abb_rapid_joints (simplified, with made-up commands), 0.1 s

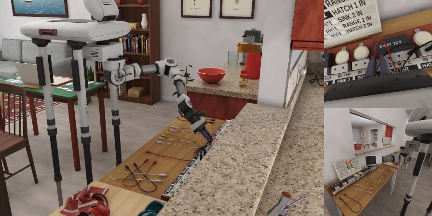R joints -60 94 115 115 -36 -49 -81, 812 47 810, 67 0 -74, -1 -100 -1, 11. Torso joints 640. Base. Camera 1321 -1523 1564, -43 84 -33, 89 45 -1
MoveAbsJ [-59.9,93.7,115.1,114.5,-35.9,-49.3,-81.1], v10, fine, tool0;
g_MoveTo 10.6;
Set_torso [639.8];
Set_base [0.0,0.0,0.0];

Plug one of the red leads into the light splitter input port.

MoveAbsJ [-60.1,93.0,115.3,114.4,-34.7,-49.2,-81.4], v30, fine, tool0;
g_MoveTo 0.0;
